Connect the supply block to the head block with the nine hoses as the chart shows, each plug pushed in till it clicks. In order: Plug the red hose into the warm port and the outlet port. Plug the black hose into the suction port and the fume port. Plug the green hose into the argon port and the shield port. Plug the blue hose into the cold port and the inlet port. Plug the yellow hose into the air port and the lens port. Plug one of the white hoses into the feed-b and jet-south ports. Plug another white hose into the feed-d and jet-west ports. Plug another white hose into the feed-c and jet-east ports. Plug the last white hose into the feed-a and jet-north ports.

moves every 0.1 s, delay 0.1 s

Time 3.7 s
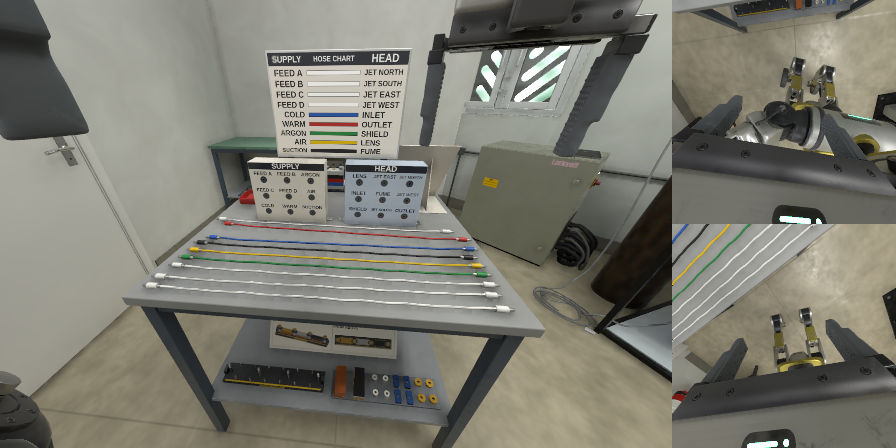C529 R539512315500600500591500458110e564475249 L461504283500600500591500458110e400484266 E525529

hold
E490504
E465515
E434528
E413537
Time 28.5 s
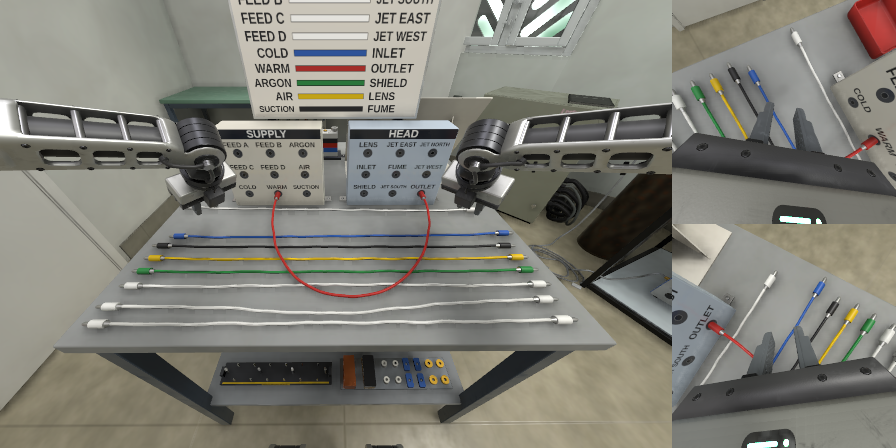C540 R580580361542582539568500426028e604515289 L422580361455582536561499579028e399515292 E500540

R523504488500519500500 L470504488500481500500
R524506489500519500500 L471506489500482500500
R525508491499519500500 L472507491500483500500
R525509492499519500500 L473509492500484500500e497502498
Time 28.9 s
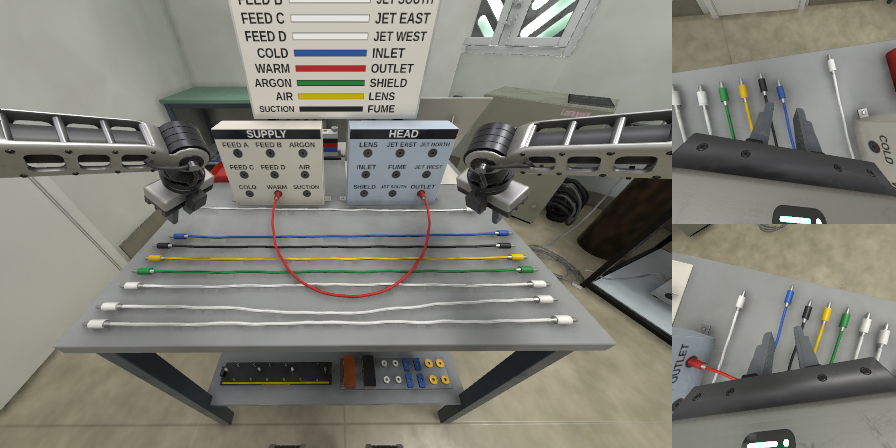C540 R590582356551582526545500411028e606516289 L410582356447582522538499593028e396516289 E500540

R523511492500519500500 L475511493500484500500
R521514493500519499500 L478514494500484500500
R519517495500518499500 L479517494499485501500
R515518496500516500500e494508508 L484518496500487501500
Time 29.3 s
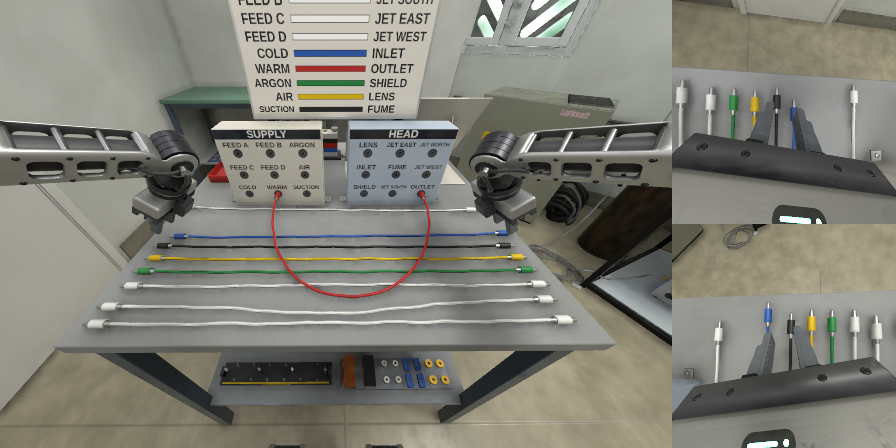C540 R600587353556582510518500402028e606519289 L399587353444582509515500599028e395518289 E500540

R511517497500514500500 L489516498500489500500
R507514499500509500500 L493514499500493500500
R504512499500504500500 L496512499500496500500
R502507500 L498507499
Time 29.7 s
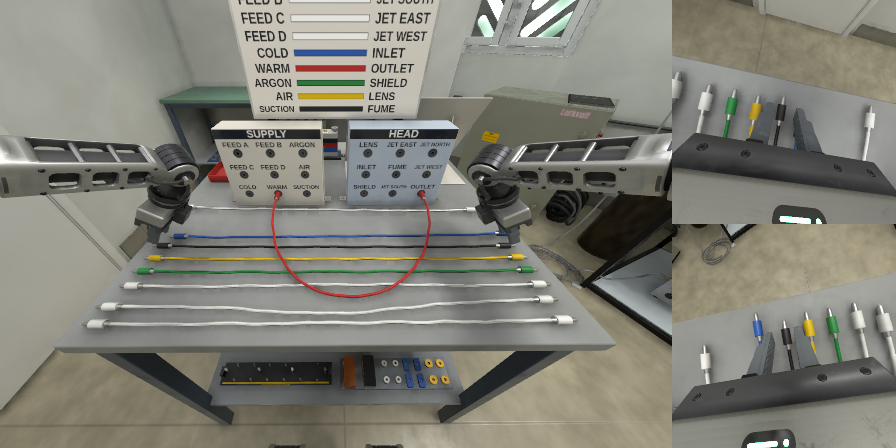C540 R604594352557582500501500400028e604522292 L394594352442582500501500600028e396522291 E500540

L499503500
hold
hold
R500507500 L500507500
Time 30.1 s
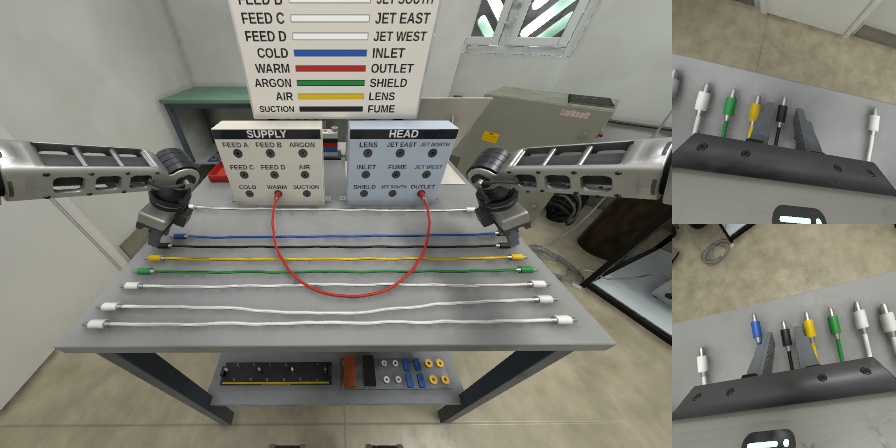C540 R605595352557582500500500400028e604523293 L394595352442582500500500600028e396523291 E500540

R500514500500501500500 L500514500
R500516500 L500516500500499500500
R500513500 L500513500
R500507500 L500507500
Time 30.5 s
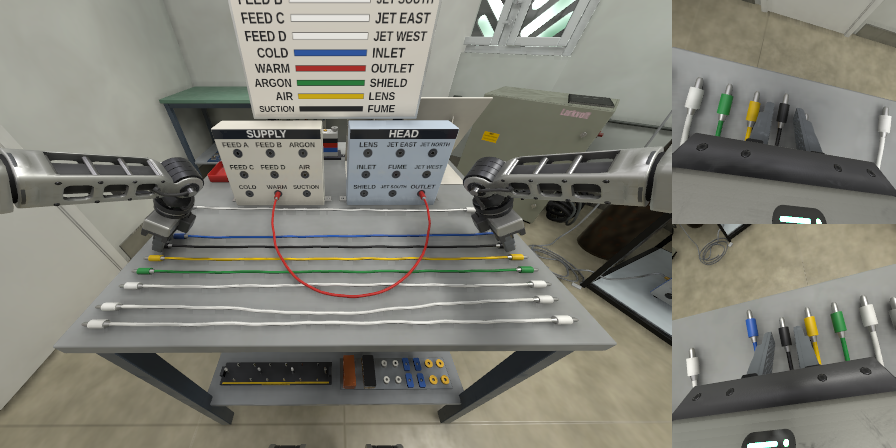C540 R605600352557582499500500400028e603525293 L394601352442582500499500600028e397526292 E500540

hold
hold
R500500500500500500472 L500500500500500500471
hold
hold
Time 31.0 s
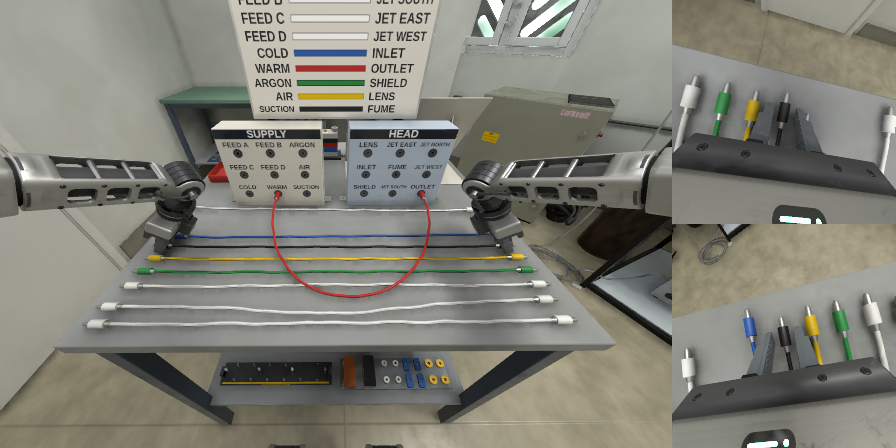C540 R605601352557582500500500400016e603526294 L394602352442582500499500600017e397527293 E500540

hold
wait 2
R500491498 L500489497
R499481494e509496492 L501478491
R499474482e518494483 L501471476
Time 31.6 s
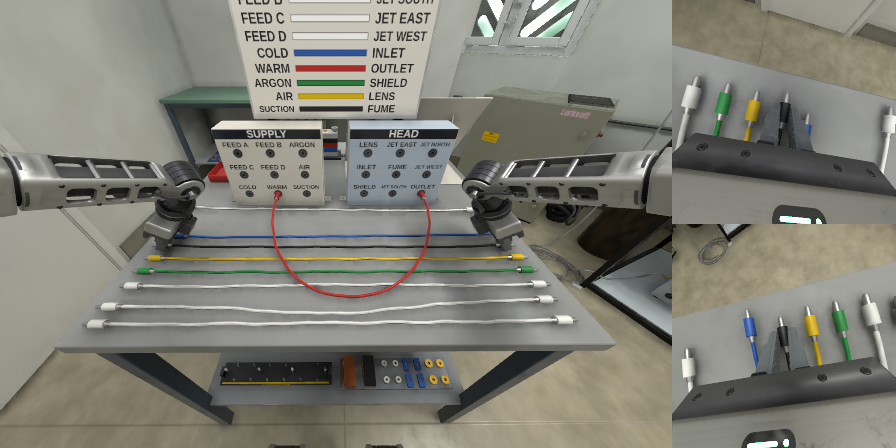C540 R605600352557582499500500400013e603526293 L394600351442582500499500600013e397526292 E500540

R501474471e522490477 L500473461
R501480464e522490475 L500480450
R501487460e522494473 L500489445
R501493455e522498471 L500495444
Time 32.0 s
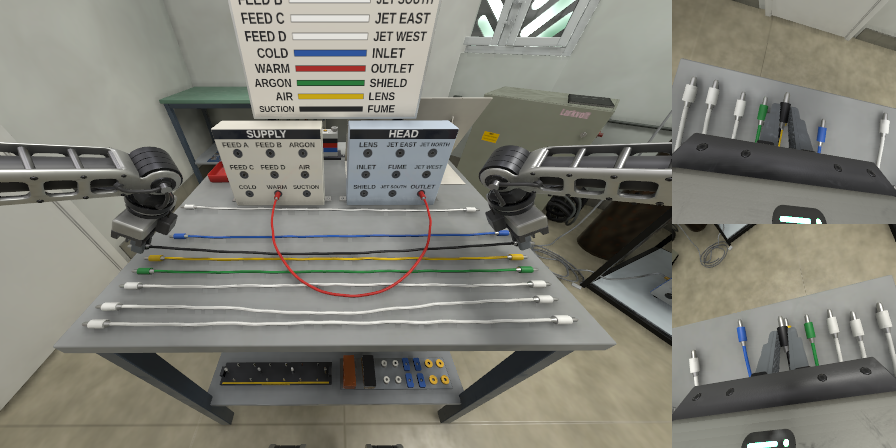C540 R604590341557582500500500400013e611522285 L395589337443582501500499600013e387520281 E500540

R501496450e523501467 L500496445
R501496446 L500494448
R500493446 L500490455499500500500
R499487456 L503483478499502500500
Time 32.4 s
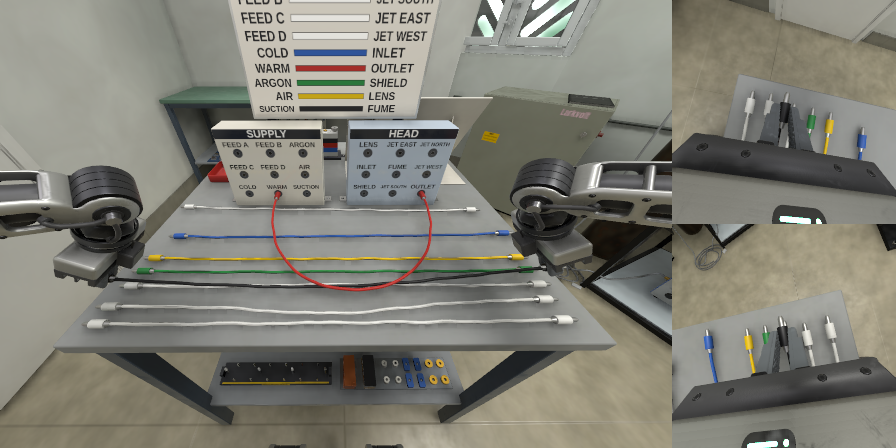C540 R604587321557582500500500400013e621523271 L395587314443582501500499600013e377522264 E500540

R499481470499500500500 L508478504499504500500
R498482492499498500500 L512481529499510501500e510484520
R496485511500495500500 L515488544500516501500e515481527
R494488524500491499500 L518494550500519500500e517485529
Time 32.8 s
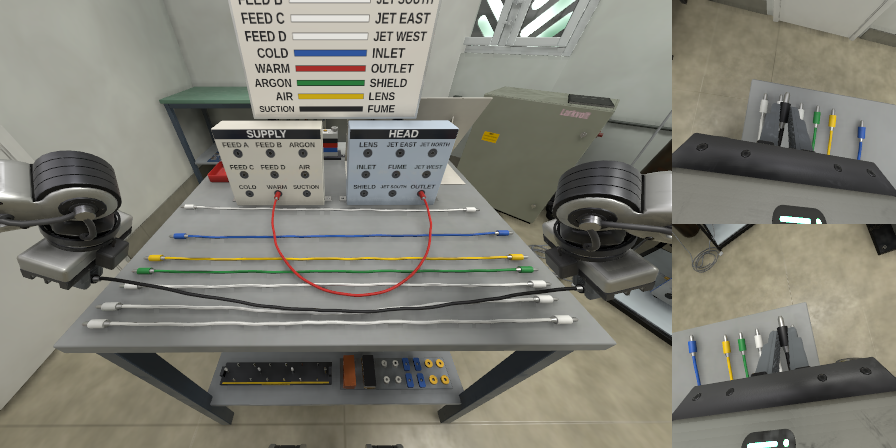C540 R604581308557582501501500400013e626524261 L398579313443582504507500600013e377521263 E500540

R493489530500487500500 L521495549500520499500e517488526
R491490534500483500500 L525495547501521499500e518489525
R490491537500481500500 L530495544501521500500
R489492538500481500500 L534496541500520500500
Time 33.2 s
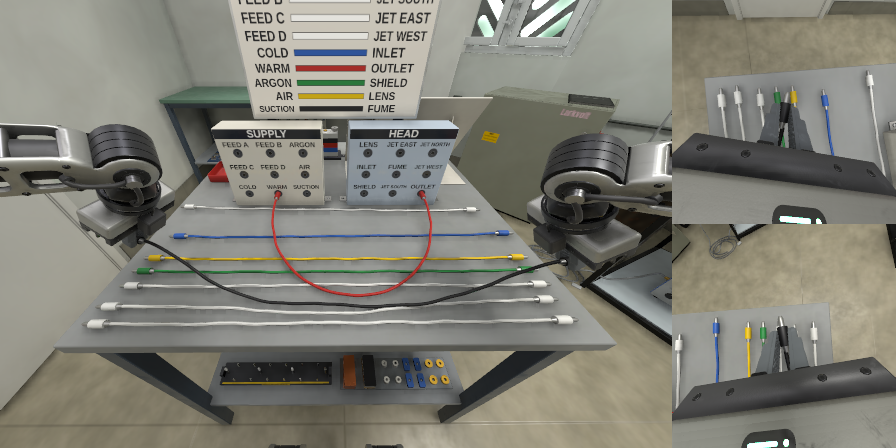C540 R601576320556582511519500402013e623520266 L407576334446582520535500594013e385515275 E500540

R487492536500482500500 L537497539500520500500
R485492534501483500500 L540496536501520499500
R483493532501483500500e490490512 L542497533501520499500
R481494531500483501500e489491513 L544498530500520500500
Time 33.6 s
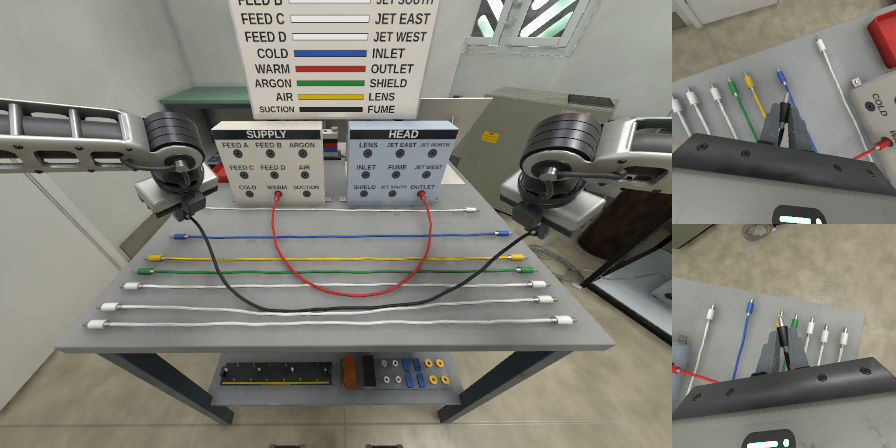C540 R595573336552582525545500410013e619518273 L422575350454582535561500579013e394512286 E500540

R479494531500483501500 L545500528500520500500
R478496530500483500500 L547502526500520500500
R476496528501483500500 L548503523501520499500
R474496527501483500500 L549504520501520499500e524501515
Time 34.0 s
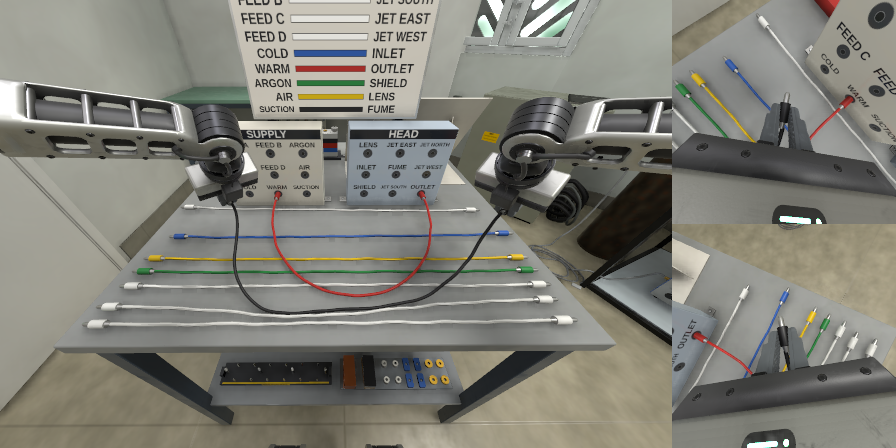C540 R586570349543582537566500424013e614514279 L441575363466582546581501558013e405512295 E500540

R473497526500483500500 L549505518500519500500e526502515
R471499526500482500500 L548506517500519500500e526503514
R469499526500481501500 L545508516500518499500e524507513
R466500525500480501500 L538509514500516499500
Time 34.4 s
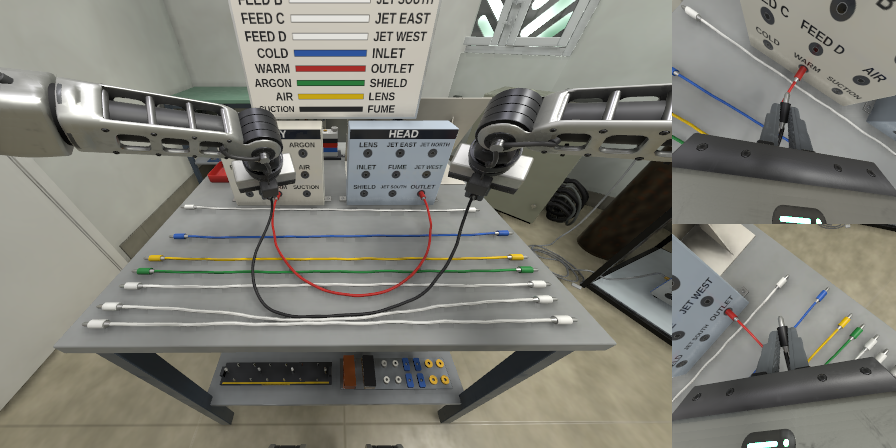C540 R575569360533582547583500444013e608513285 L462577371481582554594500533013e416513301 E500540

R465501525500480500500 L531509513500513500500
R464503524501481500500 L522510512501510500500
R464504523501481500500 L514511510501508500500
R465506523500480500500 L508514510500507500500
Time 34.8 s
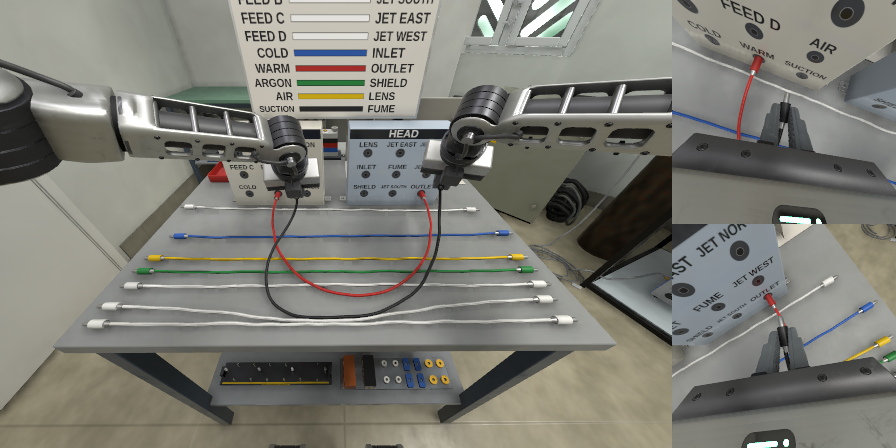C540 R560570371518582554595500470013e602514292 L476581377492582557599500514013e424517305 E500540

R467508524500481500500 L504515511500507500500
R472511524500485501500 L502517514500506500500
R479511523500490501500 L501518516500505499500
R488511519501495500500 L501516515500503499500
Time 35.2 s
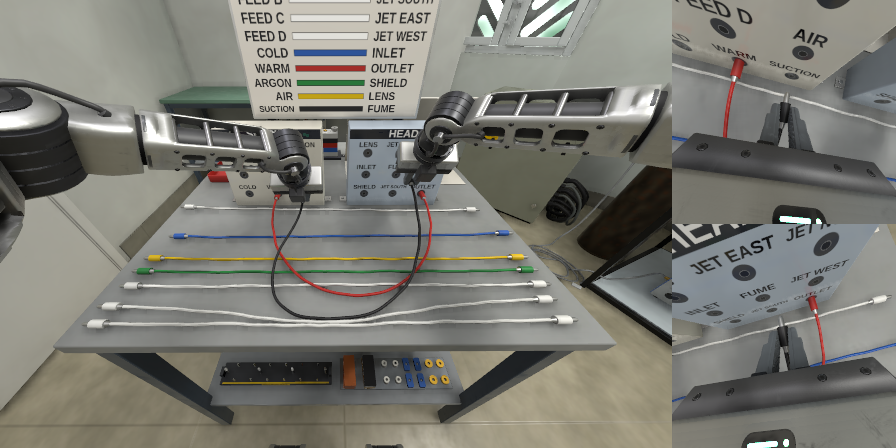C540 R546573381502582557600500496013e594518298 L478587382498582557600500504013e426522307 E500540

R494510513501498500500 L500512512
R498505507 L500506507
R500501502
hold
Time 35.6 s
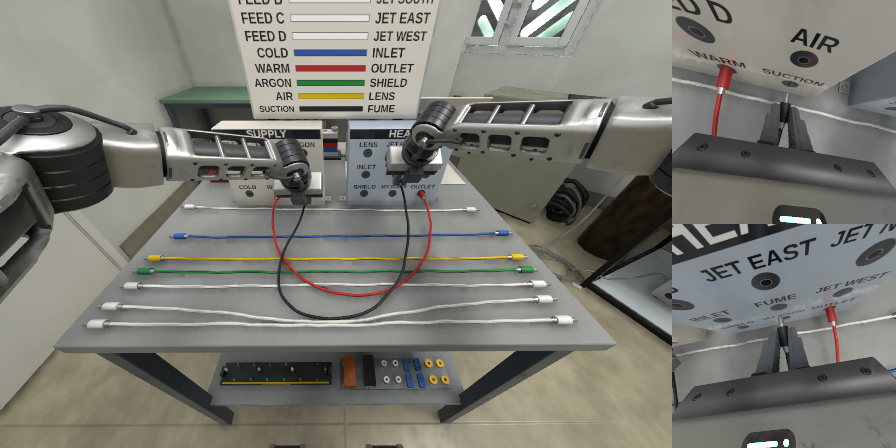C540 R542577387500582558600500501013e589521302 L479592387500582557600499501013e428526308 E500540

hold
hold
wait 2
R500500503 L501500503
R500500506 L501500506
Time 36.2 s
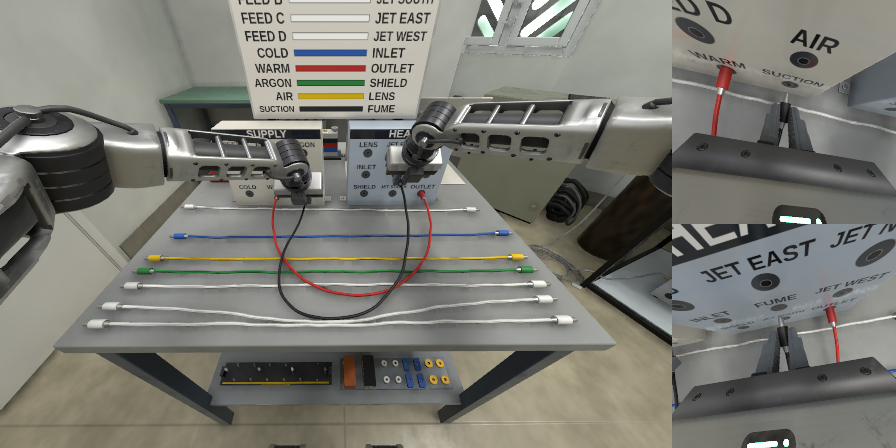C540 R543577388500582558600500501013e589521302 L479592387500582557600499501013e428526308 E500540

R500500507 L501501507
R500500509 L500500509
R499500511 L500500511
R499500513 L500500513
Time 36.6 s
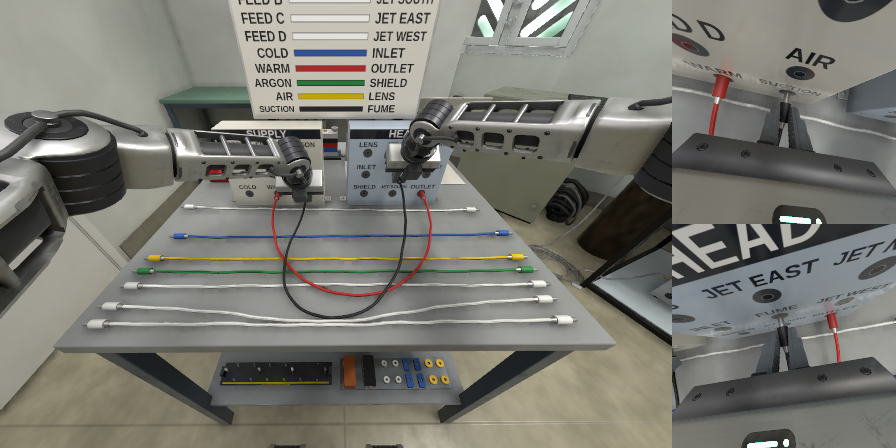C540 R543577391500582558600500501013e587522303 L479592391500582557600499501013e431528309 E500540

R500499515 L500500515501500501500
R500500517 L499500516502501500500
R500500514 L499500514
R500500512503500500500
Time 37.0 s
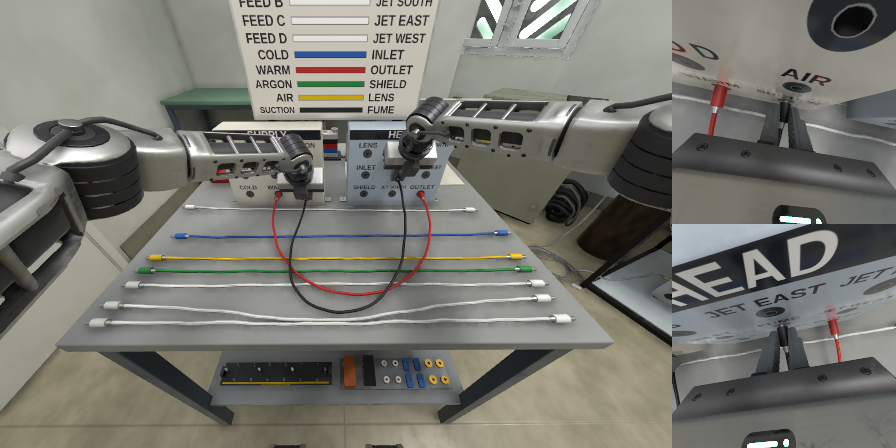C539 R543577395500583556600500500013e583523306 L479593395500582557600500500013e434530311 E500540

hold
hold
R500500503501500500500 L500500504501500500500
R500500498500500500500 L500500499
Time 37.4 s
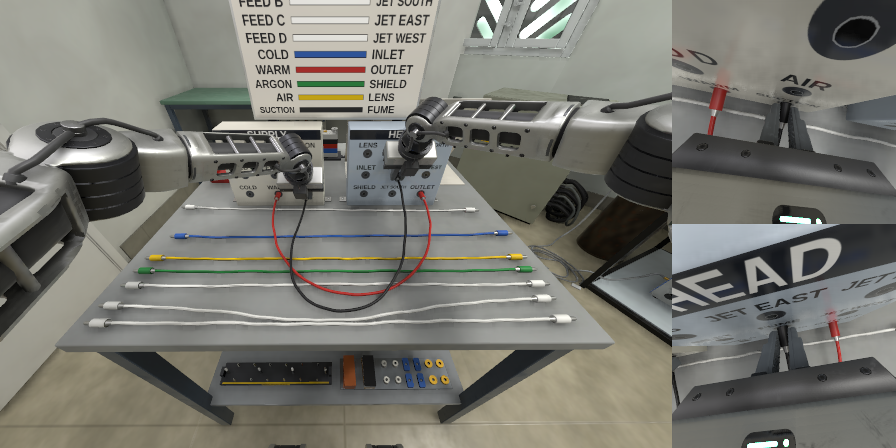C539 R543577395500583556600500500013e583523306 L479593395500582557600500500013e434530310 E500540

R500500497e503495498 L499500498500500500500
Re501497499 L499500498
hold
hold
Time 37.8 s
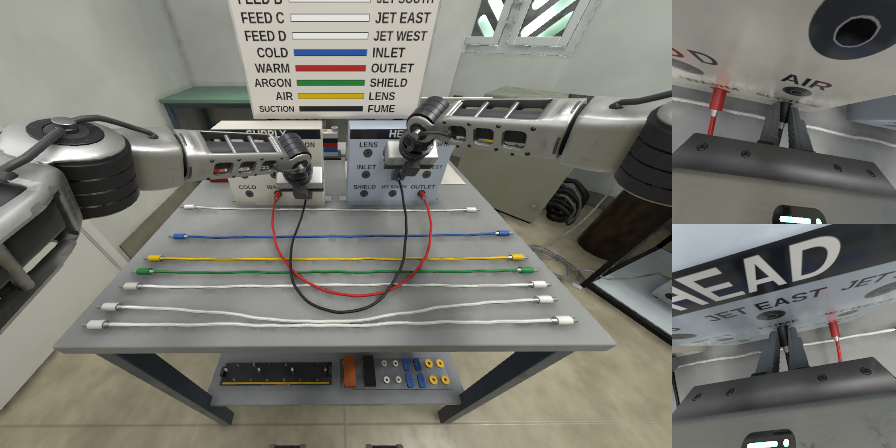C540 R543577394500582557600500500013e584522304 L479593394500582557600500500013e433529309 E500540

R500500498499500500512 L500500498500500500512
hold
hold
L499499500
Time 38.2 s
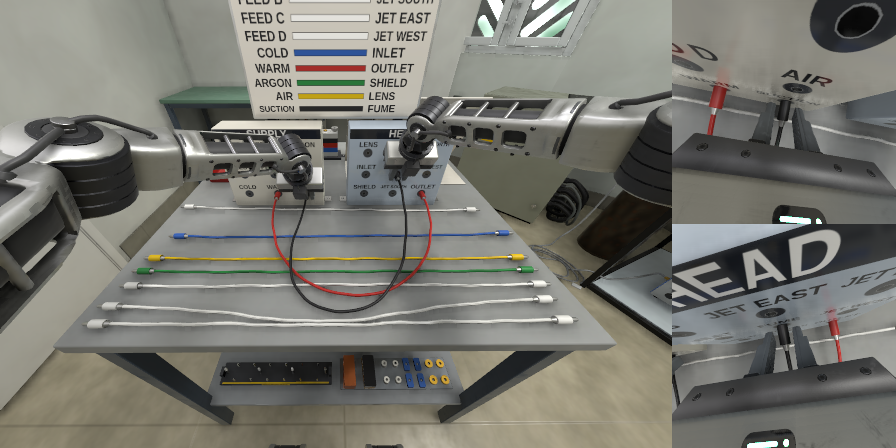C540 R543577394500583556600500500025e584522304 L479593393500582557600500500025e433529310 E500540

hold
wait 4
L501501500
hold
hold
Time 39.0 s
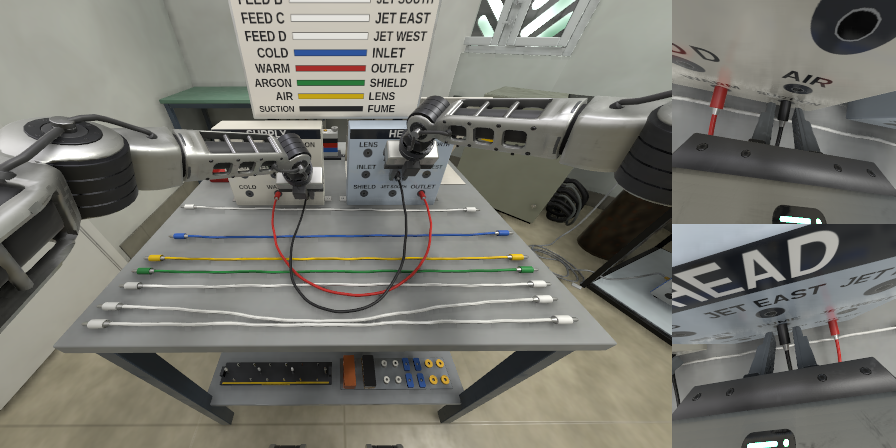C540 R543577394500583556600500500025e584522304 L479593393500582557600500500025e433529309 E500540

hold
R501494491 L498493491
R503488481500501500500 L495487481500499500500
R509484473501507500500 L486482474500492500500
R514486470500514500500 L479484470500485500500
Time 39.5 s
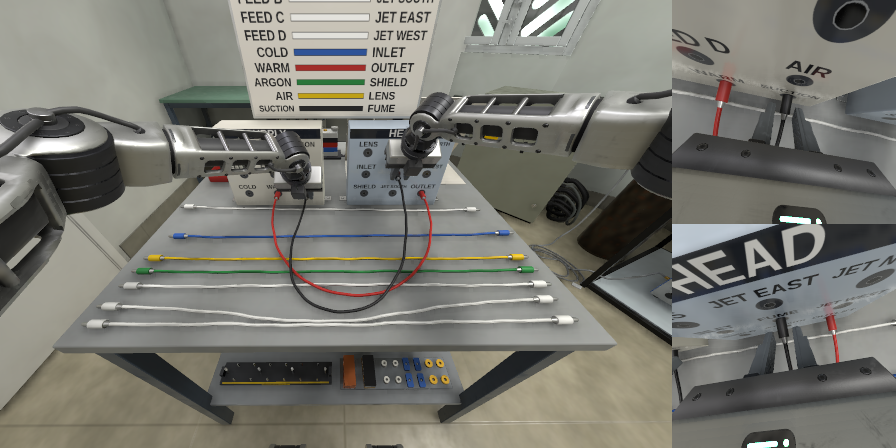C540 R543574390500583556600500500025e587520302 L478590390500582557600500501025e429526308 E500540

R518489470500517500500 L472486470500482500500
R520492471500518500503 L468489471500481500503
R522495473499518500500 L465491473499480500500
R523497475499517500500 L464493475499480500500
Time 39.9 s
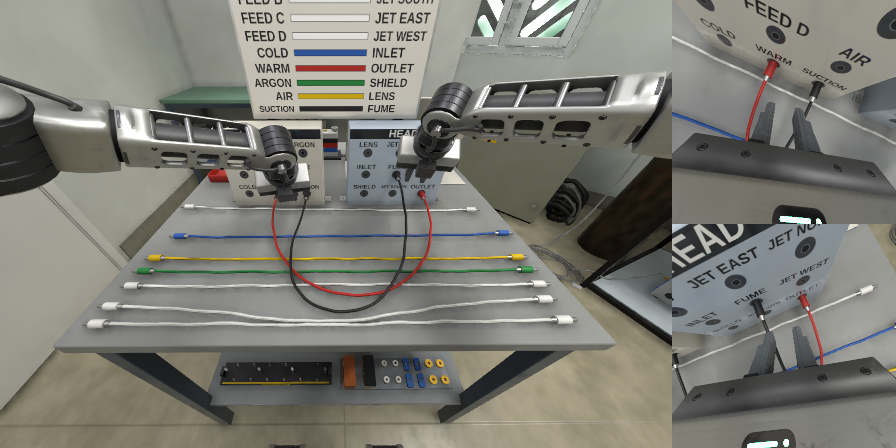C540 R550569377512582556597500478028e594514297 L467584377487582556597499524028e420519304 E500540

R524499477500516500500e511492490 L462494476499480500500e482489489
R524500477500516499500 L461495476500480501500
R524501478500516499500 L461496477500480501500
R525503478499516500500 L461498478500481500500
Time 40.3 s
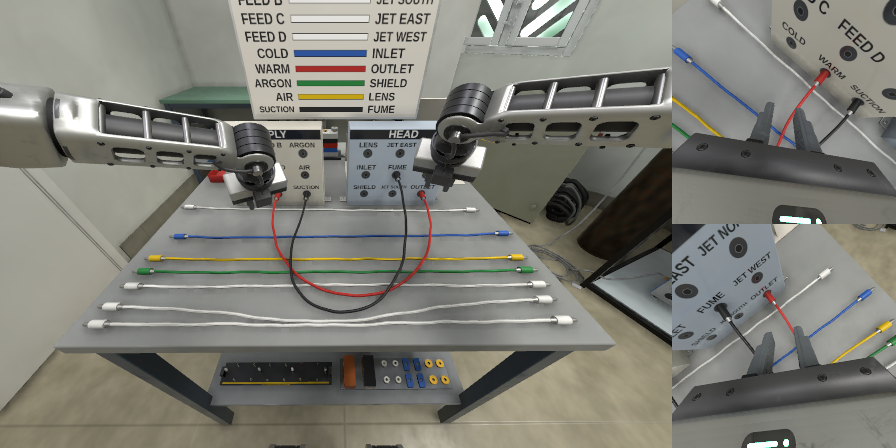C540 R560569367526582551589500455028e600512292 L451581366471582549586499551028e411514299 E500540

R525503478499517500500 L462498478499481500500
R526504478500517500500 L461498477499481500500
R527505478500517500500 L461499477500481501500
R528506477500518500500 L462500477500480501500
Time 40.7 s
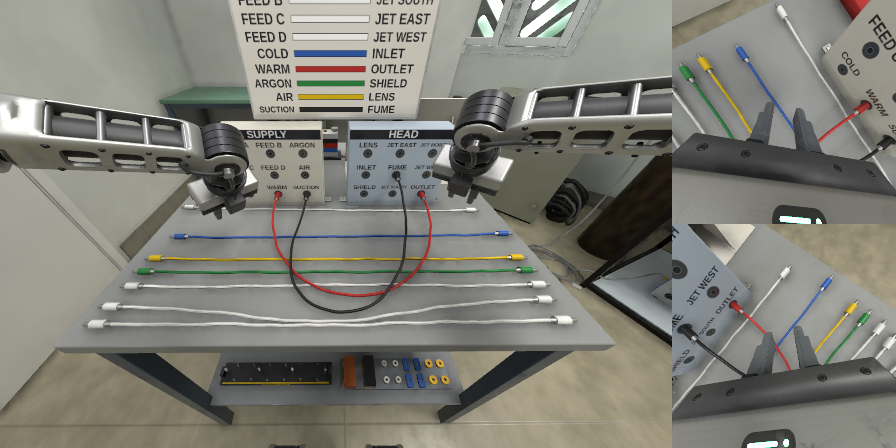C540 R571570358537582543575500434028e605512288 L435580357459582539568499573028e402514294 E500540

R528508477500518499500 L463501477500481500500
R529511478500519499500 L463502477500481500500
R530513478500519500500 L465504478499482500500e486501486
R530515479499519500500 L468506479499483500500
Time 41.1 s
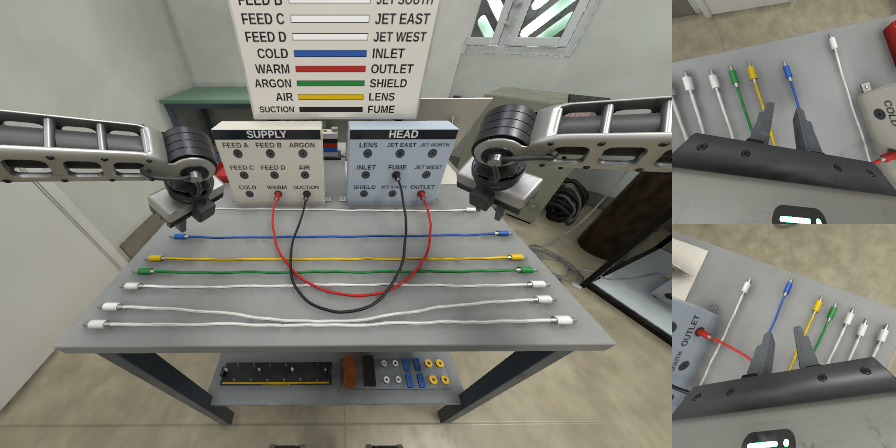C540 R583573348548582532555500417028e610514284 L419581347449582526545499589028e394515287 E500540

R529518480499519500500e508506492 L470508480500484501500
R527520481500519500500 L471510481500484501500
R527522482500519499500 L473514482500485500500
R525525484500519499500 L476517484500485500500
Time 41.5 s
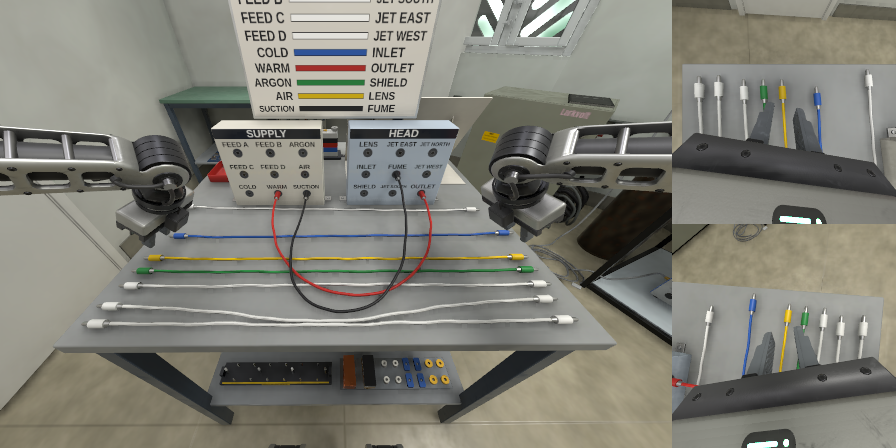C540 R595580339554582517530500405028e614517280 L406583338444582513522500598028e389516281 E500540

R520525489500517500500 L481519488500487500500
R514524493500514500500 L486520493499489500500
R509520496500509500500 L491517496500493500500
R505515498500504500500 L495514498500497500500
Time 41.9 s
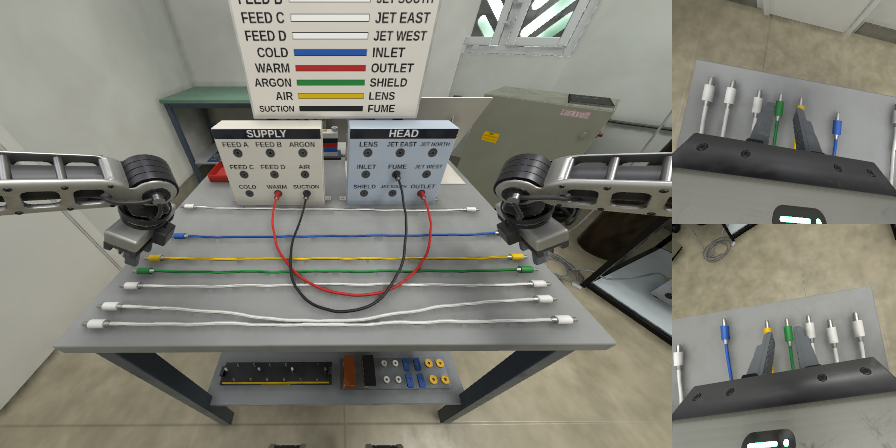C540 R604591334557582503505500400028e616522279 L397591333443582502503500600028e386521279 E500540

R502507499 L498508499500499500500
hold
R500500501500500500500
hold
